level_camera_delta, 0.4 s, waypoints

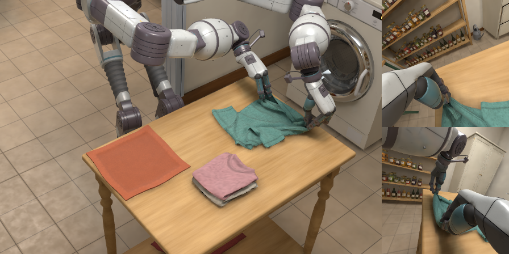R 318 1235 1591, 38 89 -24, 14 -31 -94, 0, tips 20 52 153, 30 62 155, 4 59 153. L 453 1220 1407, -14 98 10, -80 -17 58, 0, tips 21 -50 153, 30 -61 154, 4 -58 153. Base. Camera 2073, 2 66 75, 100 -3 0

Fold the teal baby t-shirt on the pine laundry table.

R500500500t506538481i498473486m503490494 L499499500503508503500t505462481i498526487m504511494
